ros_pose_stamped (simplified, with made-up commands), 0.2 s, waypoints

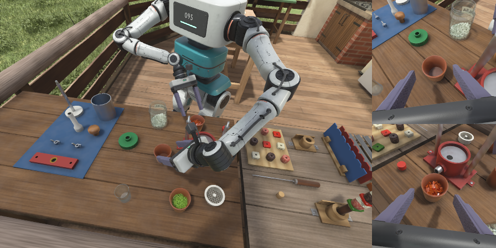R 276 181 86, 18 68 -71, 97 -26 0, 91. L 529 297 115, 0 -71 -71, -100 0 0, 87. Base. Camera 764 568 670, -51 -44 -74, -70 71 6
right_pose: {position: {x: 0.2759, y: 0.1815, z: 0.0863}, orientation: {x: -0.733, y: -0.562, z: -0.304, w: 0.233}}
right_gripper: {position: 0.0910}
left_pose: {position: {x: 0.5291, y: 0.2974, z: 0.1147}, orientation: {x: 0.655, y: -0.652, z: 0.271, w: 0.269}}
left_gripper: {position: 0.0871}
base: {forward: 0.0000, left: 0.0000, turn_left: 0.000}

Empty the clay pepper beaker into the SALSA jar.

right_pose: {position: {x: 0.2884, y: 0.2241, z: 0.0415}, orientation: {x: -0.733, y: -0.562, z: -0.304, w: 0.233}}
left_pose: {position: {x: 0.5289, y: 0.2976, z: 0.1144}, orientation: {x: 0.652, y: -0.654, z: 0.272, w: 0.270}}
